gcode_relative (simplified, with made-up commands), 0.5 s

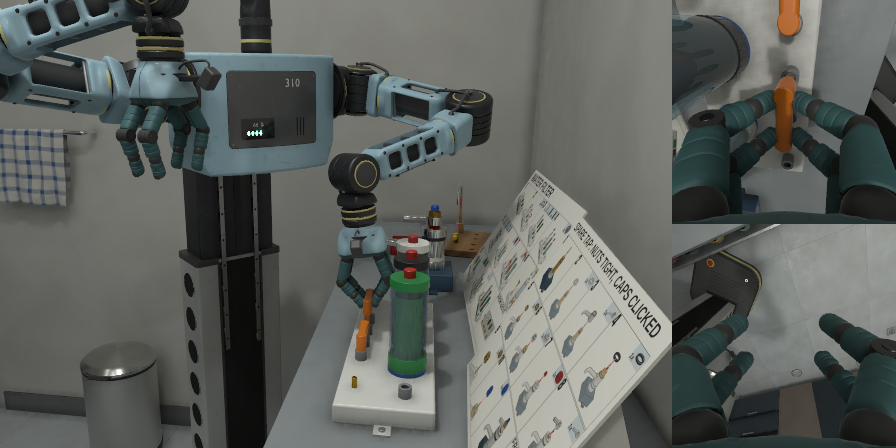R 352 -303 350, -1 0 -100, 45 -89 0, 56, tips 19 -36 131, 19 36 131, -19 36 131, -19 -36 131. L 373 33 90, 8 10 -99, -70 -71 -13, 6, tips 18 12 129, 19 -11 130, -19 -11 130, -19 12 130. Base. Camera 1124 -582 464, -79 57 -24, 59 81 0

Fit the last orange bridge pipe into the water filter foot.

T1 G91 G1 X0.0 Y0.0 Z0.0 A0.0 B0.0 C0.0 S56.9
T2 G91 G1 X0.0 Y-0.1 Z-16.6 A0.0 B0.0 C0.0 S0.0
